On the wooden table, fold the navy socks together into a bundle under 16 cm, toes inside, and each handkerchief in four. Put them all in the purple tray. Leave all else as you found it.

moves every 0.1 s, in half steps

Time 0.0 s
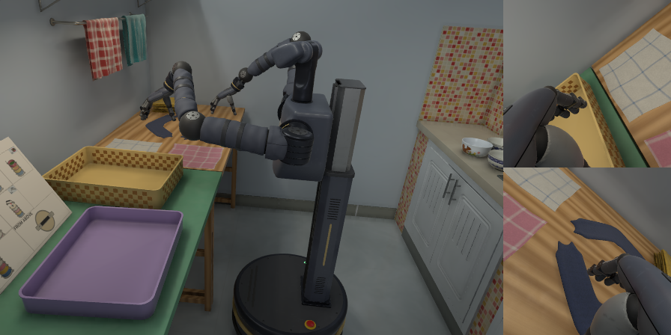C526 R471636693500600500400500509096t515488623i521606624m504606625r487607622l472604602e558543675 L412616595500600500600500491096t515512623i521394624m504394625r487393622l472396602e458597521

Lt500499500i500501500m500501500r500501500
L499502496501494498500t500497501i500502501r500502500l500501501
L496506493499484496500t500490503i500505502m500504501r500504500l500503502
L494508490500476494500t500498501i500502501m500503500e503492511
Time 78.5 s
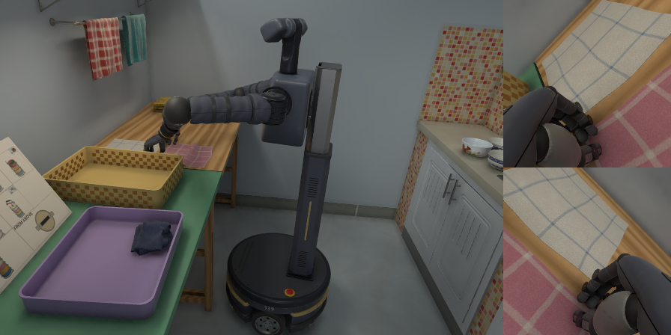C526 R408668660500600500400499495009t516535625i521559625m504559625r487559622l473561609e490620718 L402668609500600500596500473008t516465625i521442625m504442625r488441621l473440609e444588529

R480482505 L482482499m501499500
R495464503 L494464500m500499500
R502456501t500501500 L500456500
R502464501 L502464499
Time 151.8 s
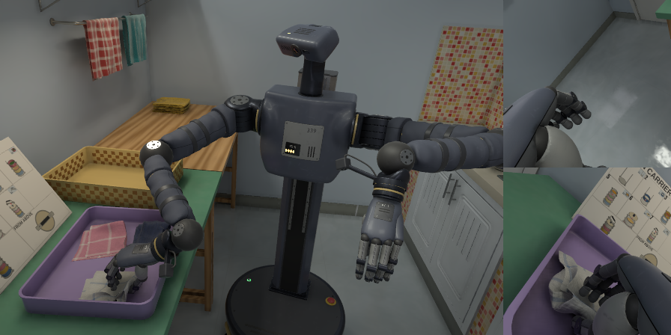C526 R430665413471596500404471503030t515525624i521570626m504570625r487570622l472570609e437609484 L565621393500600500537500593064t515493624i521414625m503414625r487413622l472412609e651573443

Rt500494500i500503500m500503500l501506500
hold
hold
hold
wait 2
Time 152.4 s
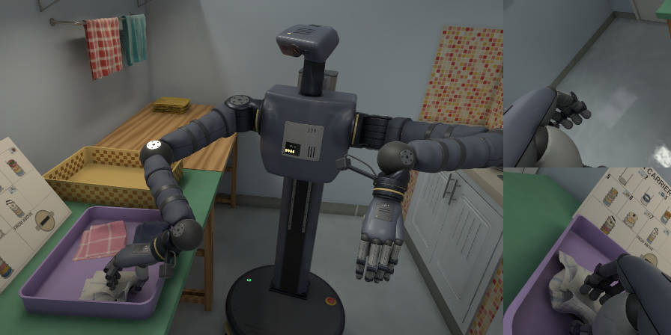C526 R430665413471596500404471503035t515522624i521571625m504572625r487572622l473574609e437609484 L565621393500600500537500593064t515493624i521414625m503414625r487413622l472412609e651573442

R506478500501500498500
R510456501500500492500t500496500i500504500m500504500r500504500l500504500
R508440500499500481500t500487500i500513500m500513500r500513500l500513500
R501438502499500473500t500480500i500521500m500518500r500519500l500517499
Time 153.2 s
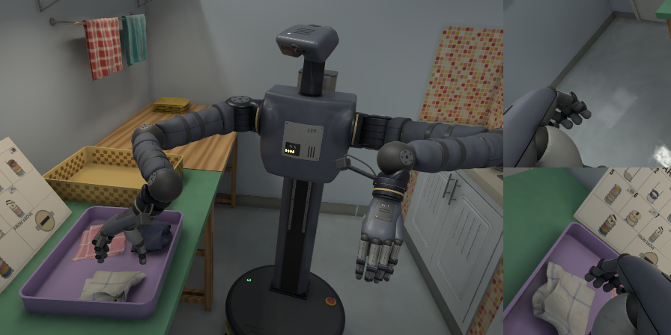C526 R432643413498600500400498503080t515499624i521594626m504593625r487595622l472594608e430598489 L565621393500600500537500593064t515493624i521414625m503414625r487413622l472412609e651573442

R491428502e496466501
R493450502e499470498
R496476501e501482496
R498492499e501492498
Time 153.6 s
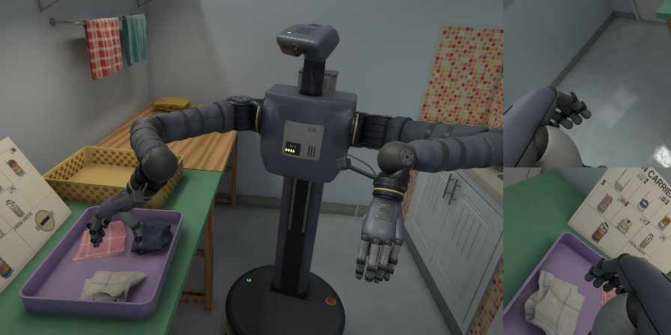C526 R430631413500600500400500503081t515499624i521594626m504594625r487595622l473592608e430592489 L565621393500600500537500593064t515493624i521414625m503414625r487413622l472412609e651573442

hold
hold
R500506500500492500500t500504500i500496500m500496500r500496500l499495501
R499518502500484500500t500512500i500488500m500488500r500488500l499487501
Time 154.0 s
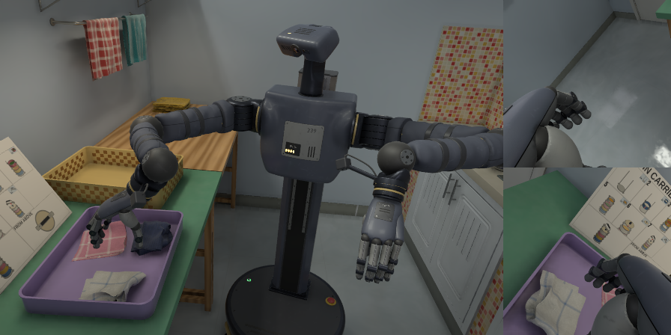C526 R430632413500600500400500499077t515501624i521592626m504592625r487593622l473588610e429592489 L565621393500600500537500593064t515493624i521414625m503414625r487413622l472412609e651573442

R499526502500476500500
R499526502500468500500t500511500i500489500m500488500r500488500l500493499
R499526502500466500500t500510500i500488500m500488500r500488500l500494499
R499526502500464500500t500510500i500489500m500489500r500489500l500496500
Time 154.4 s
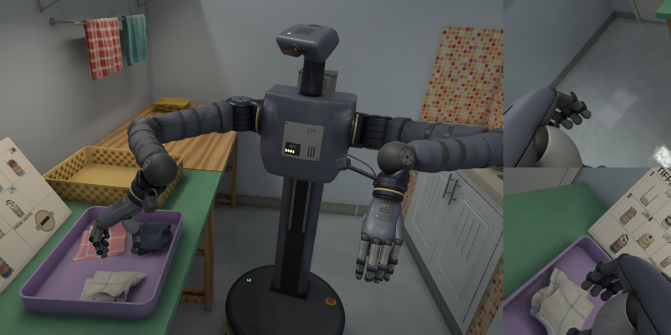C526 R430638414500600500403500476047t515515625i521577626m504576626r487577622l472576609e426595494 L565621393500600500537500593064t515493624i521414625m503414625r487413622l472412609e651573442

R500524500500464500500t500509500i500495500m500494500r500495500l500496500
R499522502500464500500t500503500i500497500m500497500r500497500
R500522500498464499500t500503500e484504529
R499522502498464499500t500503499i500496499m500498499e484502531
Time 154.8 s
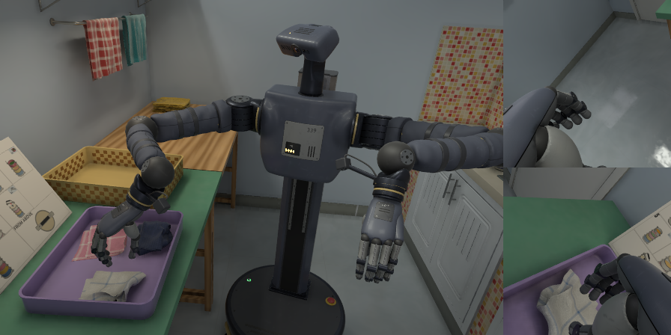C526 R430643413500600500413500451036t515521625i521572626m504571626r487572622l472574609e422597501 L565621393500600500537500593064t515493624i521414625m503414625r487413622l472412609e651573442

R499522502500466500500t500502500i500499500m500500499e487504528
R501522502500464500500e486504529
R500522500500464500500m500501500
R499524502500464500500m500500501
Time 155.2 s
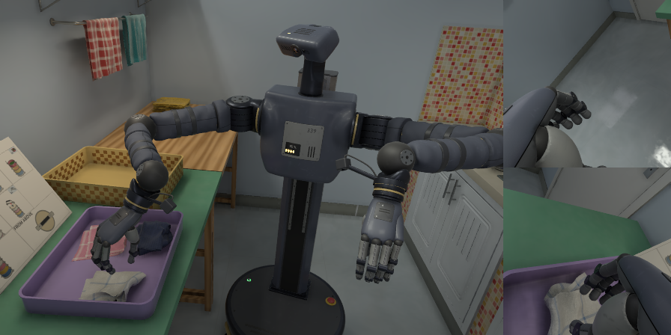C526 R430648414500600500429500430034t515523625i521571626m504571625r487572622l472574609e419597507 L565621393500600500537500593064t515493624i521414625m503414625r487413622l472412609e651573442

R499526502498466499500
R499528502498466499500
R499526502500468500500
R500526500500474500500
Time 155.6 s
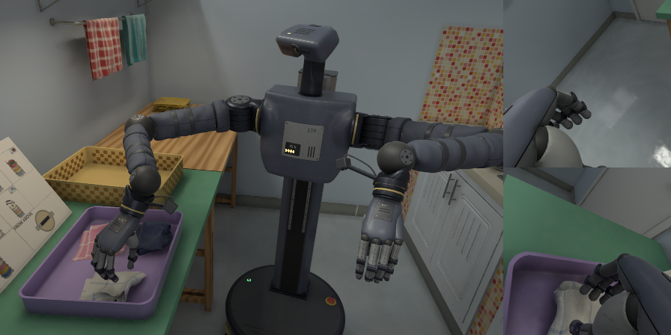C526 R430654414500600500448500415034t515523625i521571626m504571626r487572622l472574609e418599512 L565621393500600500537500593064t515493624i521414625m503414625r487413622l472412609e651573443

R505534497500486500500
R512540495
R518544494
R516540494
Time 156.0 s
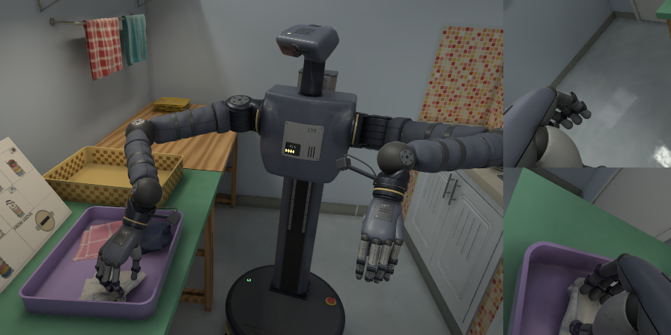C526 R433662413500600500451500413034t515523625i521571626m504571626r487572622l472574609e418603511 L565621393500600500537500593064t515493624i521414625m503414625r487413622l472412609e651573442

R512532495
R507522498
R502512501
R502502501
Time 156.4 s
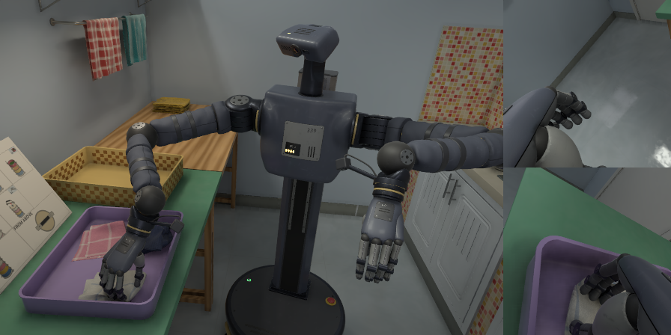C526 R434666413500600500451500413034t515523625i521571626m504571626r487572622l472574609e419605510 L565621393500600500537500593064t515493624i521414625m503414625r487413622l472412609e651573442

R500476500
R498450501t500496500i500504500m500504500r500503500l500503500e495476503
R486424505t500488500i500513500m500512500r500512500l500512500e491466510
R476408512t500480500i500520500m500517500r501515501l500519499e489464520
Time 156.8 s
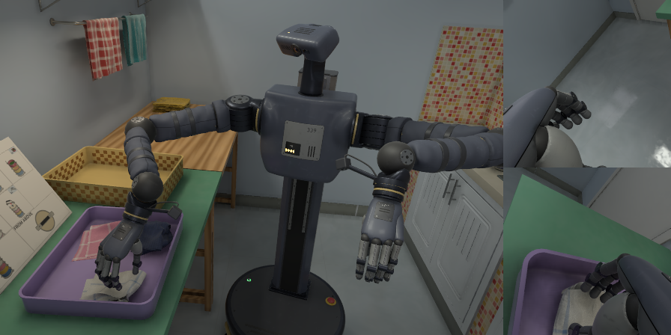C526 R433657413500600500451500413042t515519625i521576626m504575626r487576622l472578610e418601511 L565621393500600500537500593064t515493624i521414625m503414625r487413622l472412609e651573442

R458406520t500480500i500519500m500518500r501516500l500518497e487466528
R442416524m500513500r500513499e484464537
R432428530
R430438529
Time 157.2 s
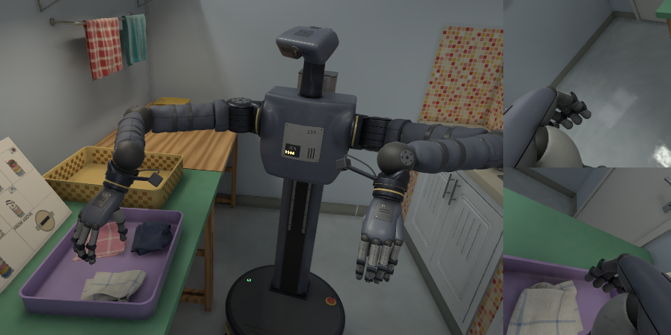C526 R420637419500600500451500413080t515499625i521594626m504594626r487594621l472596607e415594518 L565621393500600500537500593064t515493624i521414625m503414625r487413622l472412609e651574443

R442452526r500501500
R458470520
R477484509
hold
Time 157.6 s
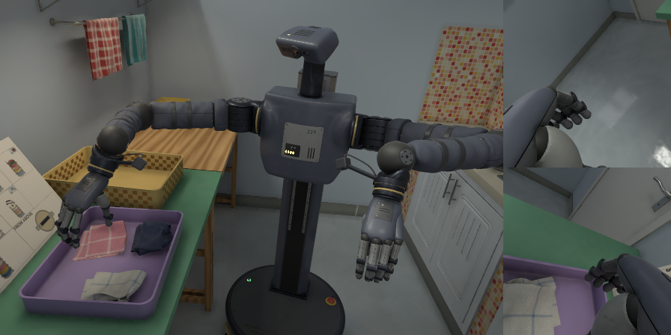C526 R412631422500600500451500413081t515499625i521594626m504594626r487595621l472596607e414592523 L565621393500600500537500593064t515493624i521414625m503414625r487413622l472412609e651574443

R500500500
hold
hold
hold
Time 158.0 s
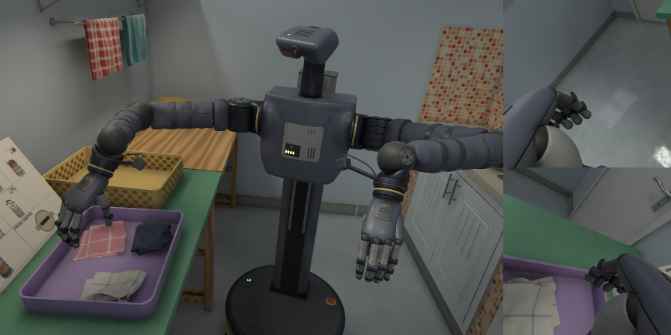C526 R412631422500600500451500413081t515499625i521594626m504594626r487595621l472596607e414592523 L565621393500600500537500593064t515493624i521414625m503414625r487413622l472412609e651574443

hold
hold
hold
hold
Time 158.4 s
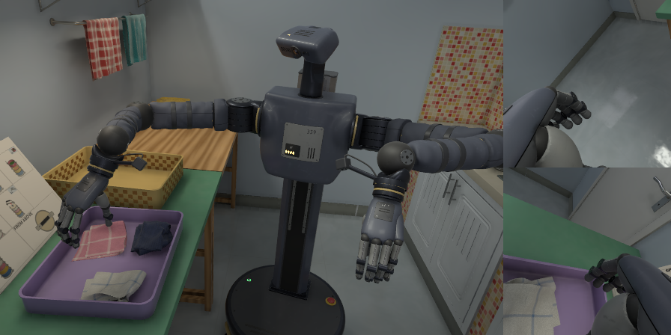C526 R412631422500600500451500413081t515499625i521594626m504594626r487595621l472596607e414592523 L565621393500600500537500593064t515493624i521414625m503414625r487413622l472412609e651574443

done
